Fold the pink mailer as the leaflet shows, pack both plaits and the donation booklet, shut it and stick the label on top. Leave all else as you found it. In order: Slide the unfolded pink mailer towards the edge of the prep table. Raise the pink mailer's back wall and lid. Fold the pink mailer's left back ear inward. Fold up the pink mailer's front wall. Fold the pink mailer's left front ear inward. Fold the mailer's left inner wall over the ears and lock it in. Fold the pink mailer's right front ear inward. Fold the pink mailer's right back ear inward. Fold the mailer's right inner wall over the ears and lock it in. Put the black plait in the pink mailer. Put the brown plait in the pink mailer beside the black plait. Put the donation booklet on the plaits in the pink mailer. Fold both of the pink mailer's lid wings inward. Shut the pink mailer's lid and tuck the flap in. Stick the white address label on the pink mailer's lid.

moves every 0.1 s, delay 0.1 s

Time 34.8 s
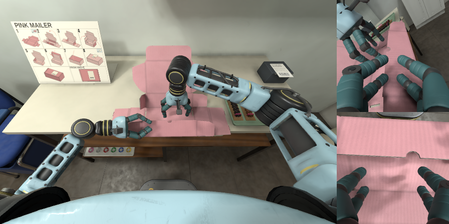C556 R504612330500600501401500486082t519450631i519549632m481551631r481449631e575568302 L475614312593529522501560420013t518515631i519485631m481484632r481515631e394601229 E500556

R502493488500465500500 Lm500510496
R502497487500464500500i500499500
R502498487500464500500
R501498486499464500500
R501498486500464499500
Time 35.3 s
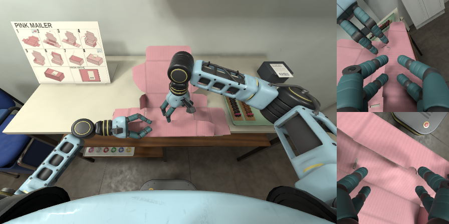C556 R505609325500600500420500440079t519452631i519548631m481548631r481452631e577567302 L475614312593529522501560420013t518515631i519485631m481484631r481515631e394601229 E500556

R501499486500465499500
R502501486500465500500e506495499
R501504485500464500500
R501506484500464500500 Lm500511496
R501510483500464500500
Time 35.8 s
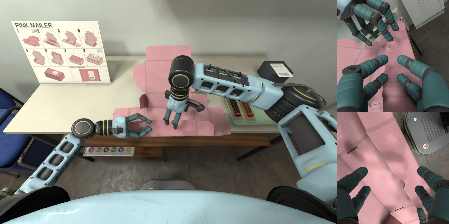C556 R505610318500600501465500406079t519452631i519547631m481548631r481452631e579565301 L475614312593529522501560420013t518515631i519485631m481484631r481515631e394601229 E500556

R501516484499467500500
R501522485499471500500
R500527489500480500500
R500529492500489500500 Lm500511495
R500528494
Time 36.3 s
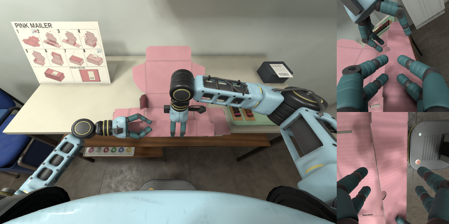C556 R506619313500600500501500400079t519452631i519547631m481548631r481452631e581569300 L475614312593529522501560420013t518515631i519485631m481484631r481515631e394601229 E500556

R501524496
R501520497
R500517498
R500512499 Lm500512496
hold
